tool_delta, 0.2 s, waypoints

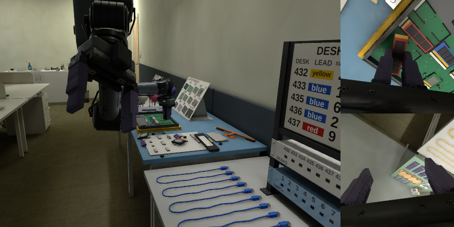R -102 101 381, 8 74 -67, 61 49 62, 94. L -16 415 1520, 0 100 1, -76 0 65, 21. Base. Camera 490, 0 25 97, 100 -1 0

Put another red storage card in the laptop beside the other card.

R500500500 L524525500500501453494 B500500500
